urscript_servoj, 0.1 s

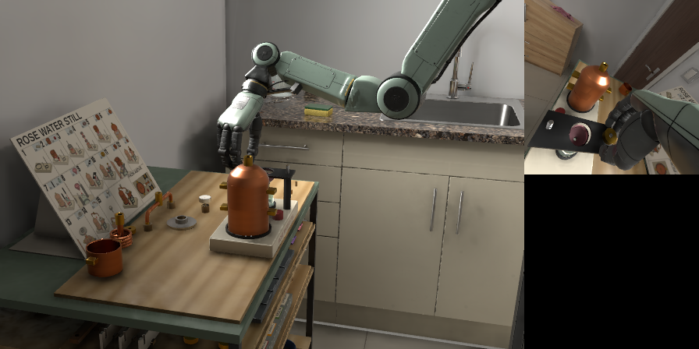R joints 11 22 84 36 -95 -71, 626 24 1016, 0 -1 -100, 38 92 0, 36, tips 19 29 148, 31 83 150, 8 84 149, -13 48 79. Torso joints 838. Base. Camera 222 1445 1504, 23 -91 -33, -97 -24 1
servoj([0.1839, 0.3808, 1.4681, 0.6284, -1.6654, -1.2417])
rq_move(176)
set_thumb([0.019, 0.029, 0.148])
set_index([0.031, 0.083, 0.150])
set_middle([0.008, 0.084, 0.149])
set_ring([-0.013, 0.048, 0.079])
set_torso([0.838])
set_base([0.000, 0.000, 0.0000])

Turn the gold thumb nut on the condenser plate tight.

servoj([0.1738, 0.5021, 1.2724, 0.6593, -1.8198, -1.5593])
rq_move(191)
set_thumb([0.019, 0.031, 0.148])
set_index([0.031, 0.079, 0.150])
set_middle([0.008, 0.080, 0.149])
set_ring([-0.013, 0.049, 0.079])
